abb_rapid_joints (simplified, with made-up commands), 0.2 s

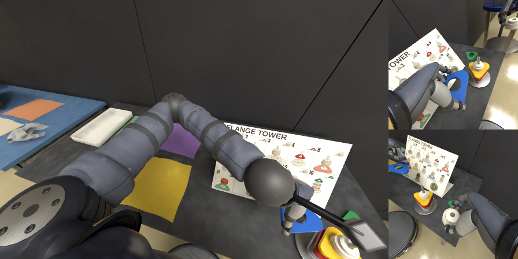R joints 66 108 -69 97 138 -71 -35, 351 -489 228, -18 37 -91, 90 43 0, 42, tips 15 16 124, 23 73 125, 6 74 125, -10 43 56, -22 41 51. L joints 88 12 -86 129 51 -79 104, 337 -131 206, -13 -34 -93, -92 39 -1, 61, tips 16 4 125, 15 -99 126, 6 -45 63, -10 -43 56, -22 -42 51. Torso joints 690. Base. Head 30 42. Camera 123 41 588, 64 37 -67, 50 -87 0
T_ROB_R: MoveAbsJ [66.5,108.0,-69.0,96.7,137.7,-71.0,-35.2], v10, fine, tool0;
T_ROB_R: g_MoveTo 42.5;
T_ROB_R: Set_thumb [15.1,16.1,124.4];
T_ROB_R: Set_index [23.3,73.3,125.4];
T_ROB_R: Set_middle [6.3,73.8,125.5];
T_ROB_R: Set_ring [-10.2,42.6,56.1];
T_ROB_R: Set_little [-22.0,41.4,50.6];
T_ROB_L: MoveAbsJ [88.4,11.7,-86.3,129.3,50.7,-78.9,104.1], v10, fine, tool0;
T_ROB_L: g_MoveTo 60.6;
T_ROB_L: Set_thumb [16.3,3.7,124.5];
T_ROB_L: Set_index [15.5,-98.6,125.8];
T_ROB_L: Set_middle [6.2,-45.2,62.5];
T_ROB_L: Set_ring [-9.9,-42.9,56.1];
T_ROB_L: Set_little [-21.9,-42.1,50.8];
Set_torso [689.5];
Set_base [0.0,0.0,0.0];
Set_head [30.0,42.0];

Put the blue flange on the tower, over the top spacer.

T_ROB_R: MoveAbsJ [66.1,104.8,-67.1,96.6,135.8,-71.1,-33.7], v80, fine, tool0;
T_ROB_R: g_MoveTo 27.8;
T_ROB_R: Set_thumb [16.4,34.1,121.3];
T_ROB_R: Set_index [22.6,64.8,123.3];
T_ROB_R: Set_middle [6.7,63.7,123.0];
T_ROB_R: Set_ring [-10.5,42.0,55.8];
T_ROB_R: Set_little [-21.7,41.4,50.5];
T_ROB_L: MoveAbsJ [88.3,13.6,-86.1,130.7,50.6,-80.0,105.2], v40, fine, tool0;
T_ROB_L: g_MoveTo 45.5;
T_ROB_L: Set_thumb [18.3,-28.4,124.5];
T_ROB_L: Set_index [16.3,-69.3,127.7];
T_ROB_L: Set_middle [6.2,-45.3,62.4];
T_ROB_L: Set_ring [-10.1,-42.8,56.1];
T_ROB_L: Set_little [-21.6,-42.1,50.7];
Set_base [0.0,0.0,-1.6];
